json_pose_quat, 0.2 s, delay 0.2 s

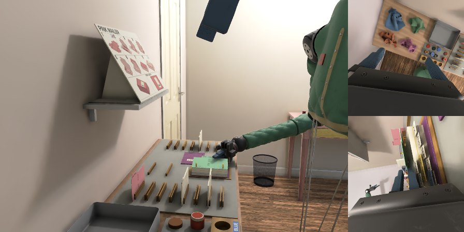R 517 -292 74, 65 74 -15, -1 -18 -98, 13. L 586 761 604, 36 2 -93, 4 -100 0, 110. Base. Camera 599 1050 573, 9 -97 -21, -100 -9 -1
{"right": {"position": [0.517, -0.292, 0.074], "rotation": [0.598, -0.721, 0.228, -0.263], "gripper": 0.013}, "left": {"position": [0.586, 0.761, 0.604], "rotation": [0.005, -0.983, -0.021, -0.184], "gripper": 0.110}, "base": [0.000, 0.000, 0.000]}

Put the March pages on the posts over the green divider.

{"right": {"position": [0.516, -0.297, 0.075], "rotation": [0.597, -0.723, 0.227, -0.264]}, "left": {"position": [0.587, 0.762, 0.604]}}
